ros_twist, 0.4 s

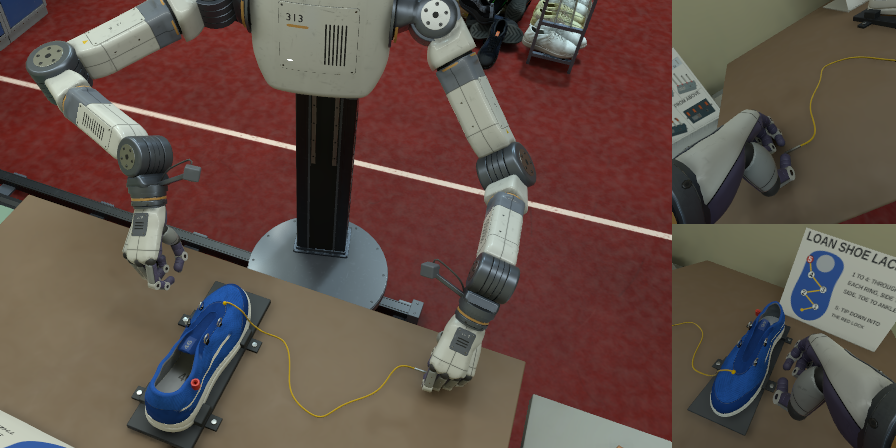R 607 -185 995, 9 38 -92, 97 -23 0, 4, tips 17 33 106, 18 61 107, 6 43 74, -10 40 67, -21 39 60. L 671 282 883, -4 -20 -98, -97 23 0, 4, tips 17 -33 106, 18 -61 108, 6 -43 74, -10 -40 67, -21 -39 60. Base. Camera 1253 139 1945, -65 -5 -76, -12 99 4

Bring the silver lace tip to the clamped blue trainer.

right_twist: {linear: {x: 0.000, y: 0.000, z: 0.000}, angular: {x: 0.00, y: 0.00, z: 0.00}}
right_gripper: {position: 0.004}
right_thumb: {thumb_x: 0.000, thumb_y: 0.000, thumb_z: 0.000}
right_index: {index_x: 0.000, index_y: 0.000, index_z: 0.000}
right_middle: {middle_x: 0.000, middle_y: 0.000, middle_z: 0.000}
right_ring: {ring_x: 0.000, ring_y: 0.000, ring_z: 0.000}
right_little: {little_x: 0.000, little_y: 0.000, little_z: 0.000}
left_twist: {linear: {x: -0.001, y: -0.006, z: -0.016}, angular: {x: 0.00, y: 0.00, z: 0.00}}
left_gripper: {position: 0.004}
left_thumb: {thumb_x: 0.000, thumb_y: 0.000, thumb_z: 0.000}
left_index: {index_x: 0.000, index_y: 0.000, index_z: 0.000}
left_middle: {middle_x: 0.000, middle_y: 0.000, middle_z: 0.000}
left_ring: {ring_x: 0.000, ring_y: 0.000, ring_z: 0.000}
left_little: {little_x: 0.000, little_y: 0.000, little_z: 0.000}
cmd_vel: {linear: {x: 0.000, y: 0.000}, angular: {z: 0.000}}
